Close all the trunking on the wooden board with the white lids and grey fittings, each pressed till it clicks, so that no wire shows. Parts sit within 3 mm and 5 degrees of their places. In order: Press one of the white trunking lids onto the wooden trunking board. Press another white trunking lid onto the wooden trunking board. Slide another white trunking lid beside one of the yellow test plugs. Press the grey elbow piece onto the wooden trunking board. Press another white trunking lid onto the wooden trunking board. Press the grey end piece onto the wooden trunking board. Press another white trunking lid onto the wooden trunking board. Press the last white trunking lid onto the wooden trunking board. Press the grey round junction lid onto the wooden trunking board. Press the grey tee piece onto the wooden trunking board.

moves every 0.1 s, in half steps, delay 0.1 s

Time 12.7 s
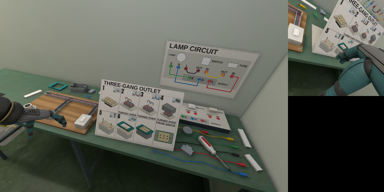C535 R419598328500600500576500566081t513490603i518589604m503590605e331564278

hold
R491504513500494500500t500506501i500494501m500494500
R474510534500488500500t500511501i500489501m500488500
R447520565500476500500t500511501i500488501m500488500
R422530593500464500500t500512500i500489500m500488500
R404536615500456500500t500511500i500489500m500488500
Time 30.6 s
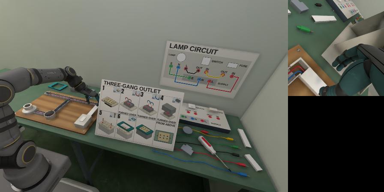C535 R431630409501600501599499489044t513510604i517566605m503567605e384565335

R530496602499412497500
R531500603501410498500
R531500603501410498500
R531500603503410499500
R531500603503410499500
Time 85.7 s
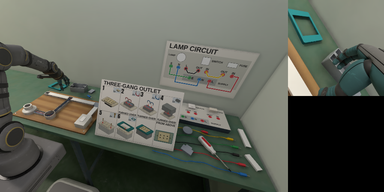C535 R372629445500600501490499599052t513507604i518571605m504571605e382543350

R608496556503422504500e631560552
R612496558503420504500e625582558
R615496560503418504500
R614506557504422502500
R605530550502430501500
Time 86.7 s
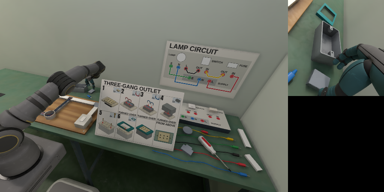C535 R407638463498600501418498557052t513507604i518572605m504571605e414579375

hold
hold
hold
R502508501501500498500t500502500i500499500m500499500
R500520500501498498500t500504500i500498500
R500532500t500512500i500493500m500497500
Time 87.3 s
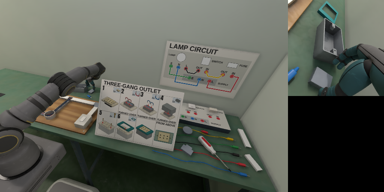C535 R407640463498600501418498557051t513507604i518571605m504571605e414580375

R500536500t500502500i500499500m500500501
R500532500t500511499i500493500m500496500
R500524500t500497500i500501500m500499500
R500514500
Ri500502500
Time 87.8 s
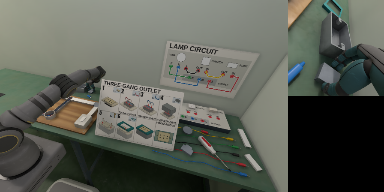C535 R407646463499600501417498556039t513515604i518566605m504568605e414583376

hold
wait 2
Rt500505500i500495500m500495500
hold
Rt500505500i500495500
Rt500504500i500495500m500495500
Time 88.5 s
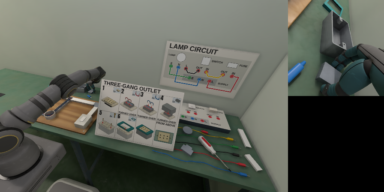C535 R407647463499600501417498556038t513514604i518564605m504565605e414583376

Rt500504500i500495500
Rt500504500i500495500m500495500
Rt500499500i500495500m500501500
Rt500503500i500498500m500499500
Rt500509498i500495498m500498499
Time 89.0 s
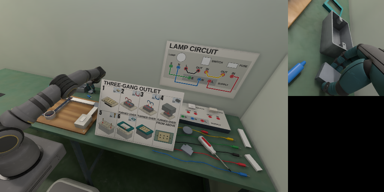C535 R407647463499600501417498556030t513517605i518558606m504561605e414583376

Rt501516497i499492498m500495499
Rt501516496i499491497
R501494498t501516496i499490497m500494498
R501470498
R498440499500502500500
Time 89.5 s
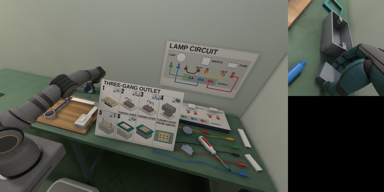C535 R407647463499600501417498556028t513519604i517558605m504560605e414583376

R479408494498512499500m500495499
R453392487498526499500
R413412477497546496500
R384446469496562496500
R365478462494572495500
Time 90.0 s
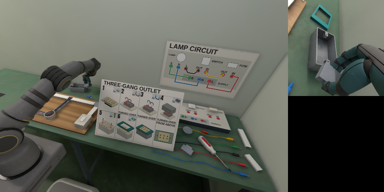C535 R401631462500600500425500566028t513519604i517558605m503560605e411569371

R358494458493578496500
R356500457495580497500
R355500459495580497500
R354496461495580497500
R356494462496580500500
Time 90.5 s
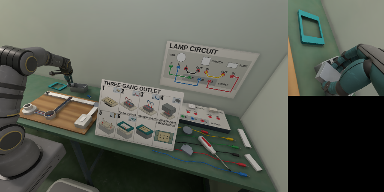C535 R372629454502600495469506595028t513519604i517558605m503560605e389549360

R360494463496578500500
R369494466496574500500
R393496473496562498500
R419498479498546499500
R453498487498528499500
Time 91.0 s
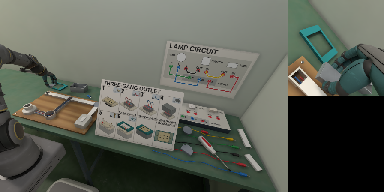C535 R344628446498599490521510597028t513519604i517558605m503560605e364549355

R477498493500514500500
hold
R501500498
hold
hold
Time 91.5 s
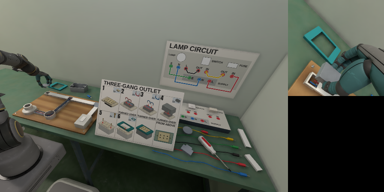C535 R338628444498599490533510594028t513519604i517558605m503560605e360550355

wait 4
R503514499498500499500
R503530499496502498500
R503544499
R503550499
R503544499t500515497i500490498
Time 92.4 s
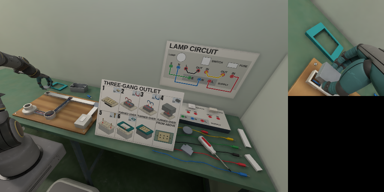C535 R338633444498599489534511593028t513519604i517558605m503560605e359551356

R502532501
R502518501
R502508501500500500500
hold
hold
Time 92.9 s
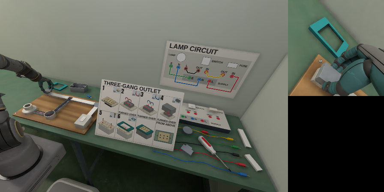C535 R338638444498599489534511593028t512519605i517558605m503560605e357553358

hold
R501498498499502502500
R501498498501504503500
R500504500501504503500
R502508501
R502510501
R503506499
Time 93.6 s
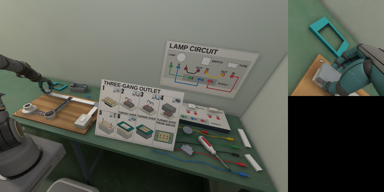C535 R337639444497599489535511593028t512519605i517558605m503560605e357554358

R504504496
R505502494
R505502494504500500500
R503504495510500498500
R500506496515500496500
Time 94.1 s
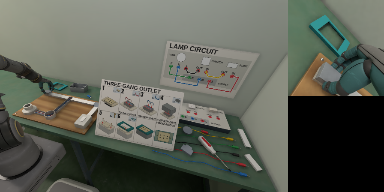C535 R338640443497599489536511593028t512519605i518558605m503560605e357554358

R500506496521500495500
R500504496
hold
hold
hold
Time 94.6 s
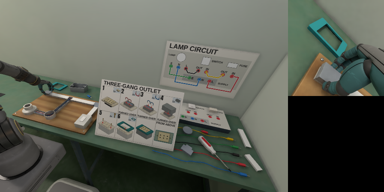C535 R338641443500600500536500593028t512519605i518558605m503560605e353553354

hold
R502504501t502522493i500485495m500491497
R503508499t502526491i500482494m500490497
R503514499t503527491i499481494m500489497
R503516499
R503516499
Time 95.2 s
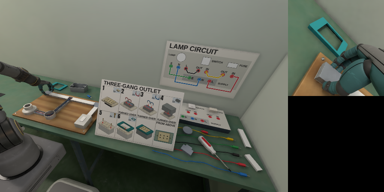C535 R338643443500600500536500593027t512519604i518557605m503560605e352554355

R503516499
R503518499
R503520499
hold
hold
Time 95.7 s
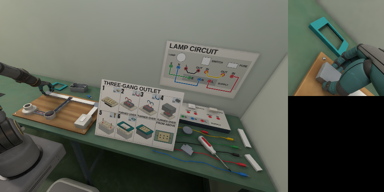C535 R338643443500600501535499593026t512519605i517557605m503559605e352554355

hold
R503512499t502521494i500486496m501493498
R503508499t501507499i500495499m500497500
R503504499t500499500i500501500m500501500
R501500498500500500500t500499500
R501498498t500499500i500502500m500502500
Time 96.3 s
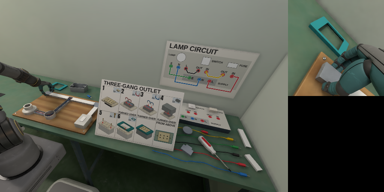C535 R338644443500600500536500593030t512517605i517559605m503560605e352554355

R503488499t500498500i500502500m500502500
R503466499t500495500i500506500m500505500
R508440502500502500500t500494500i500508500m500507500
R537412503500510500500i500506500m500505500
R572398504500522500500t500498500m500502500
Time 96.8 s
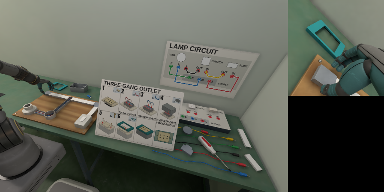C535 R338638443500600501536499593042t512512605i517566606m503567605e353552353

R614406505500534500500
R641428508500544500500
R659446508498548499500
R665454509498550499500
R668456508498550499500
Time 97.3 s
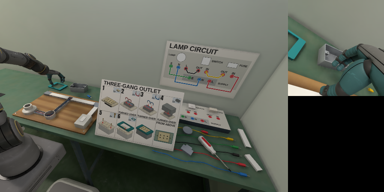C535 R363622445500600501559499581044t512511605i517567606m503568605e363546350

R667456510500552500500
R667456510500552500500
R668456508500550500500
R668456508500550500500
R668456508500550500500
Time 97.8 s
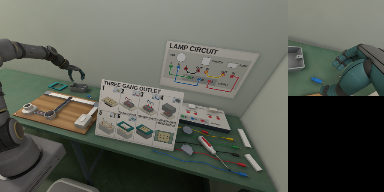C535 R397613447500600500584500555044t512511605i517567606m503568605e369546353

R661458509500550500500
R650462508498546499500
R624468506498538499500
R592476504501528498500
R555486503
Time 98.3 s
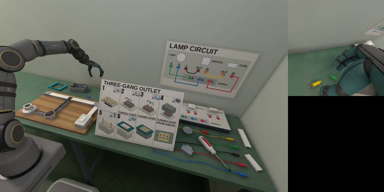C535 R427605449499600499597501525044t512511605i517567606m503568605e377552364

R527494500
R511498501500502500500
hold
hold
hold
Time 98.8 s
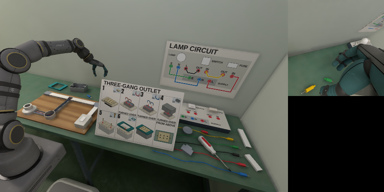C535 R432604449500600500598500520044t512511605i517567606m503568605e379555367

B496500500
B486500500
B477500500
B478500500
hold
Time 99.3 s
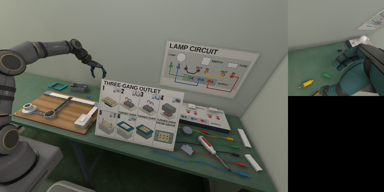C535 R431603442500600500598500520044t512511605i517567606m503568605e378555362

B498497500
B501491500
B500484500
B500478500
B500473500
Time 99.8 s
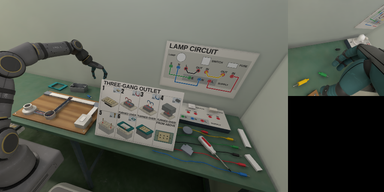C535 R435604440500600500598500520044t512511605i517567606m503568605e381555359

B500468500
B500462500
B500456500
B500451500
B500447500
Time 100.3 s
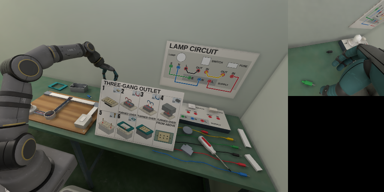C535 R454604435500600500598500520044t512511605i517567606m503568605e399555354

B500443500
B500439500
B500436500
B500433499
B500430499
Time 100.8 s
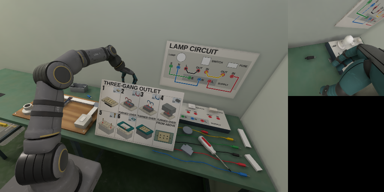C535 R485604427500600500598500520044t512511605i517567606m503568605e429555347

B500428500
B500426500
B500425500
B500425500
B500425500
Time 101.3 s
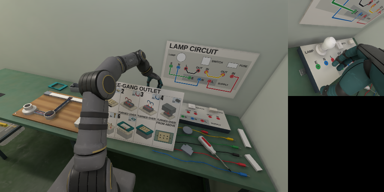C535 R524604418500600500598500520044t512511605i517567606m503568605e467555337

B500426500
B501427500
B501428500
B500430500
B499432499
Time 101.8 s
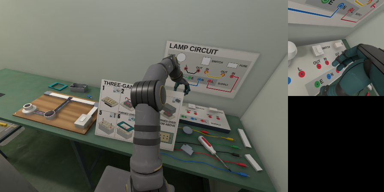C535 R562604408500600500598500520044t512511605i517567606m503568605e505555328

B500435499
B500439500
B500443500
B500447500
B500451500
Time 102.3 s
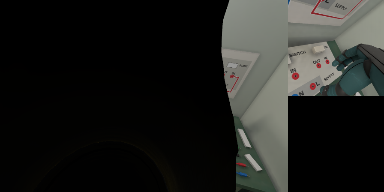C535 R594604400500600500598500520044t512511605i517567606m503568605e538555319

B500456500
B500461500
B500467500
B500473500
B500479500
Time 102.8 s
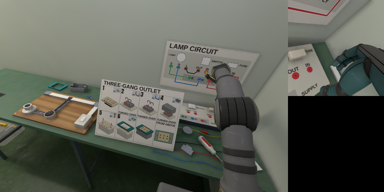C535 R615604395500600500598500520044t512511605i517567606m503568605e560555314

B500484500
B500490500
hold
hold
R501500498
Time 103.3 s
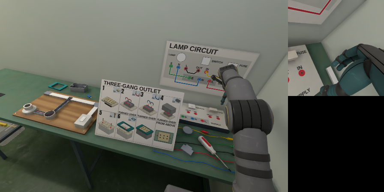C535 R620604393500600500598500520044t512511605i517567606m503568605e567555312

R519510489500506500500
R538522479500512500500
R565542463500522500500
R589558451501530498500
R606570439501536498500
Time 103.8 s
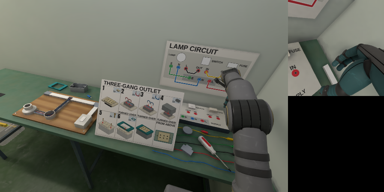C535 R627608390500600500599500512044t512511605i517567606m503568605e568555312

R615574435501540498500
R616576433501540498500
R614580434499538497500
R597588444499532497500
R579594454499526497500
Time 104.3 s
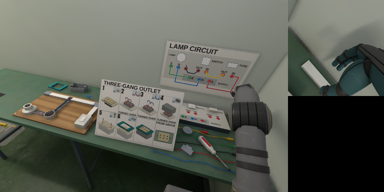C535 R650624377501600500599499485044t512511605i517567606m503568605e575560317

R547586472501516498500
R523570485
R507544495
hold
hold
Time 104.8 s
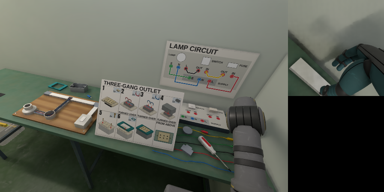C535 R658638372502600500597498476044t512511605i517567606m503568605e580567321

hold
hold
R495514497t501504500i500497500m501497500
R490530497i500498500m501499500
R490542497t501513498i500492499m500496499
R494542499t500502500i500498500m500499500
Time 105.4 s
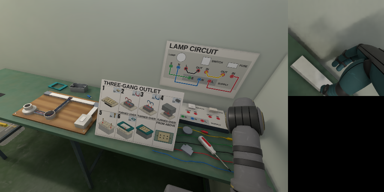C535 R657641372502600500597498476040t513513605i517566606m504566605e579568322

R498536499t500511498i500492499m500495499
R500526500t500496500i500501500m500499500
Rt500496500
R500506500
hold
